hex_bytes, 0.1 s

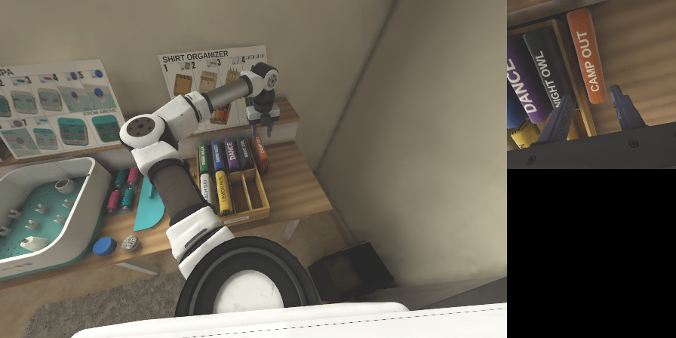R 33 448 533, 0 100 0, 97 0 24, 50. Base. Camera 643, 0 78 62, 100 0 0

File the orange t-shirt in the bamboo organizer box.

86C80C8D280E80180F8C7800800800
